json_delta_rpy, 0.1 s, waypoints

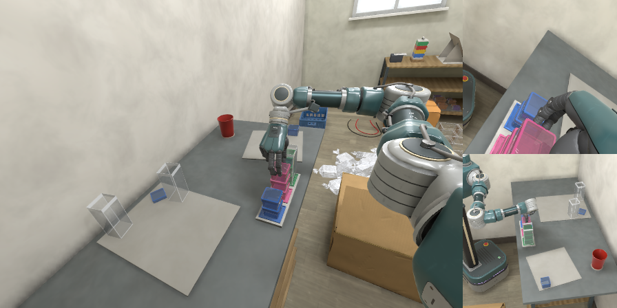R 177 -475 137, -6 5 -100, 58 82 1, 49, tips 15 15 124, 24 79 125, 7 79 125, -10 43 56, -22 42 51. Base. Camera 339 59 577, -2 -83 -56, -99 11 -13

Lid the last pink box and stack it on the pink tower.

{"arm": {"position": {"x": 0.1, "y": 0.0, "z": -0.5}, "grip": 0.56, "thumb": {"thumb_x": -0.1, "thumb_y": -2.7, "thumb_z": 0.1}, "index": {"index_x": 0.1, "index_y": 2.7, "index_z": 0.0}, "middle": {"middle_x": -0.1, "middle_y": 2.6, "middle_z": 0.1}, "ring": {"ring_x": 0.6, "ring_y": -1.3, "ring_z": 0.3}, "little": {"little_x": 0.7, "little_y": -0.8, "little_z": 0.4}}, "base": {"forward": -0.2, "left": -0.2, "turn_left": 0.0}}
